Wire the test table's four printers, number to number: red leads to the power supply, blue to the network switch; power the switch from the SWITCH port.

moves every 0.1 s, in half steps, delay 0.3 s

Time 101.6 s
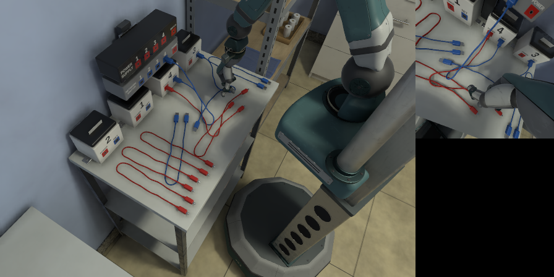C555 R537684429542580458443560557000t559554610i520545619m505540564e570548411

R453502450500576500500
R457520465500576500500
R460540482500572500500
R469554495500558500500
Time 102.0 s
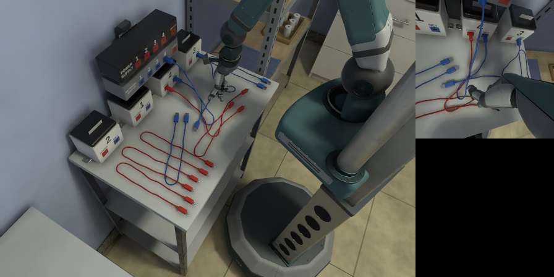C555 R526683416510580441487560579000t559554610i520545619m505540564e568547404

R480560503500542500500
R491552504500524500500
R495538504501512502500
R500520503
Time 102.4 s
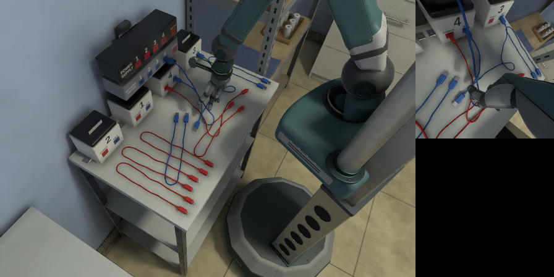C555 R517690411481580443526560576000t559554610i520545619m505540564e560552403

R502510499
hold
R500500500
hold
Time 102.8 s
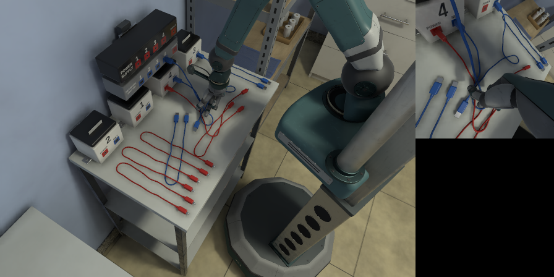C555 R515698411474580446534560572000t559554610i520545619m505540564e554558405

hold
R500488500
R499476496500498500500
R493472483500494500500
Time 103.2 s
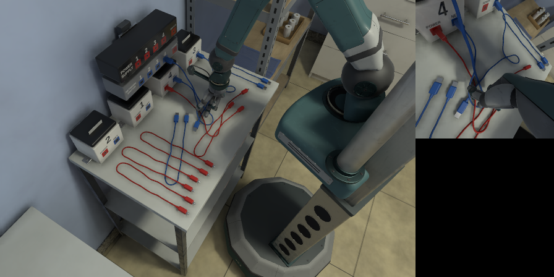C555 R515698411474580446534560572000t559554610i520545619m505540564e554558405

R484480472500490500500
R479500468500490500500
R483522473500490500500
R491542484
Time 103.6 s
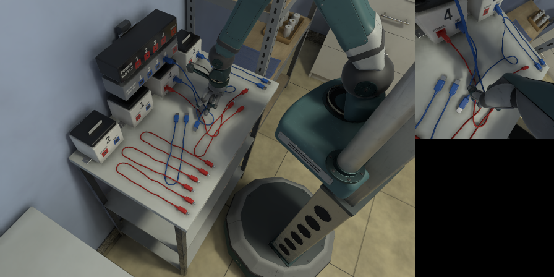C555 R515695410475580445533560573000t559554610i520545619m505540564e556555403

R496550495
R502544499
R502532499
R500520500500500500500
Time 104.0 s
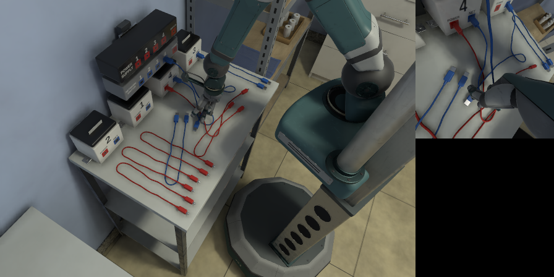C555 R511699404479580444528560575000t559554610i520545619m505540564e552558401

R500510500
hold
hold
R500502500t488506501
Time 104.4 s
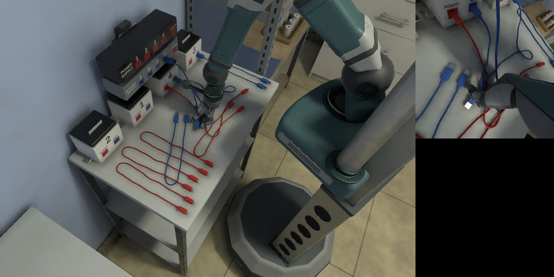C555 R511705404479580444528560575000t559554610i520545619m505540564e547563402

Rt483507501
Rt484507501
Rt484505501
Rt484505501i500501501
Rt484503502i501500502
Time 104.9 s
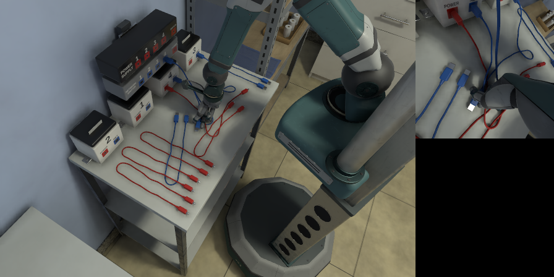C555 R511706404478580444528560575000t551557612i520545619m505540564e547564402

Rt486501503
Rt488499504
Rt488497504
hold
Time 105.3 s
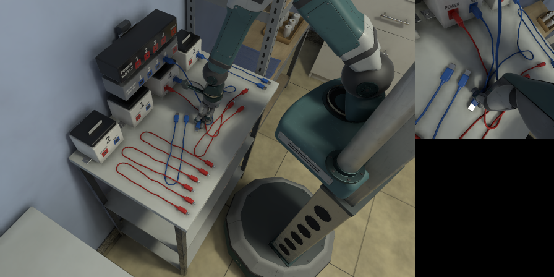C555 R511706404478580444528560575000t548558612i520545620m505540564e547564402

hold
hold
R500492500
R499484496500498500500
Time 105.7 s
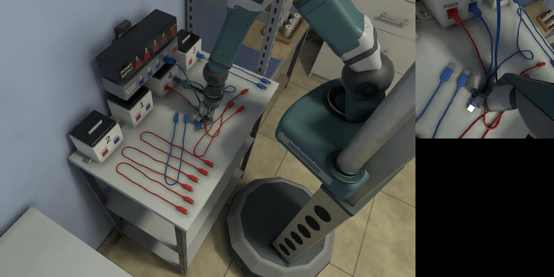C555 R511706404478580444528560575000t549554613i521544620m505540564e547564402

R490478480500492500500
R481476464500484500500
R476466460500468500500
R480456465500456500500
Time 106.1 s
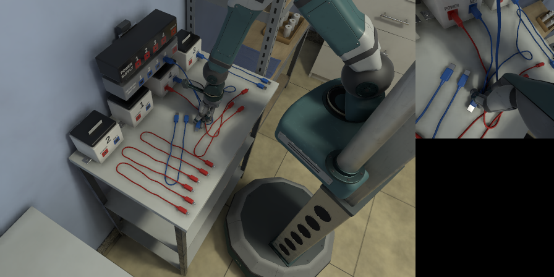C555 R511704404479580444528560575000t549554613i521544620m505540564e548563402

R489462478500464500500
R496476491500478500500
R499490498500490500500
hold
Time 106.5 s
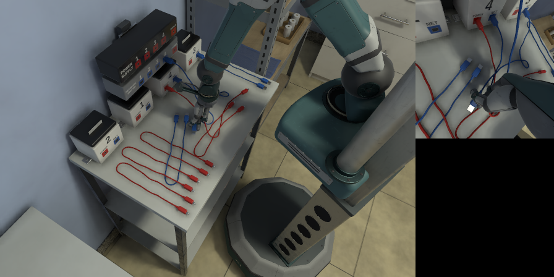C555 R508697396491580441512560579000t549554613i521544620m505540564e550559396

R500500500
hold
R500498500500498500500
R500494503500488500500
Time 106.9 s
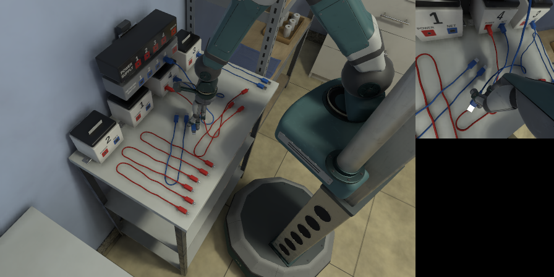C555 R508694395497580440504560580000t549554613i521544620m505540564e552557395

R499486508500474500500
R493476515500452500500
R491466519500430500500
R487458519500416500500
R486456518501410502500
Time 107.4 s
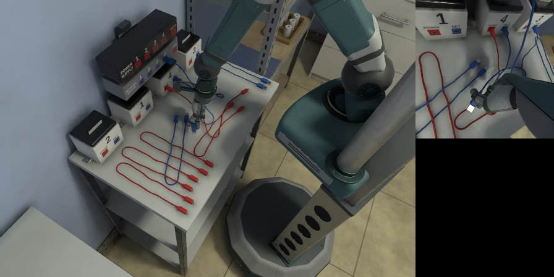C555 R508693396502580440497560580000t549554613i521544620m505540564e553556396

R485456516501404502500
R483456515501402502500
R482458513501402502500
R483462510503402500500
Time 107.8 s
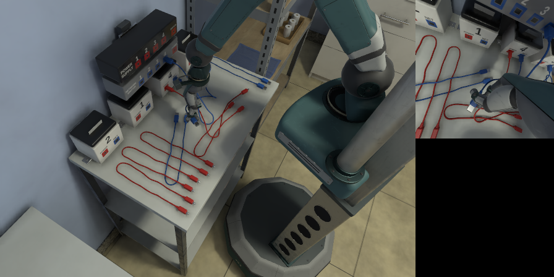C555 R506685400533580450455560566000t549554613i521544620m505540564e555554397

R484468509502400499500
R484470509502400499500
R488472507503400500500
R491472504503398500500
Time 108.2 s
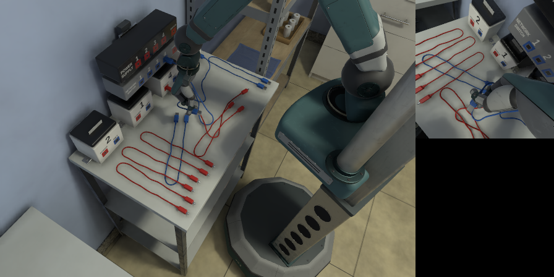C555 R504677404556581484422558522000t549554613i521544620m505540564e557553396

R494472502503398500500
R496474501503398500500
R500474500503398500500
R503474500503400500500
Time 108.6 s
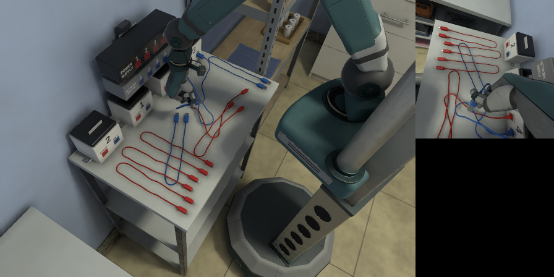C555 R501671407554581521424558473000t549554613i521544620m505540564e557552394

R504478505503402500500
R501484512504404499500
R499490518504406499500
R498494521504408499500
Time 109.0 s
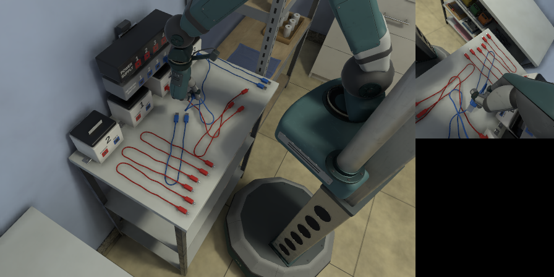C555 R499665408520580556467559427000t549554613i521544620m505540564e561549391

R499494523504410499500
R497496527504416499500
R486500535503432500500
R469506540503450500500
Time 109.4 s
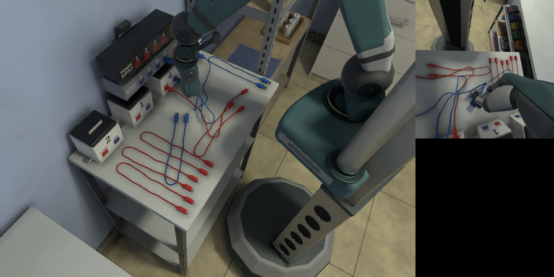C555 R498663411485579560513561422000t549554613i521544620m505540564e565546391

R455512543502466499500
R449514545502476499500
R447514543501484502500
R449512539501490502500
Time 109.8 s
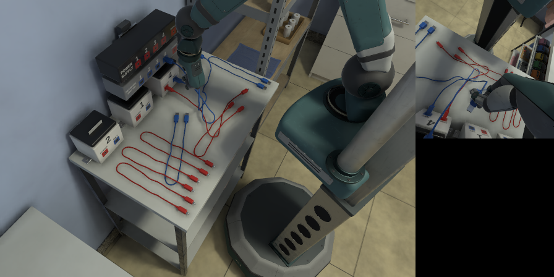C555 R493663417454577544553563444000t549554613i521544620m505540564e565547393

R458508531500494500500
R469506522
R482502513
R492500506
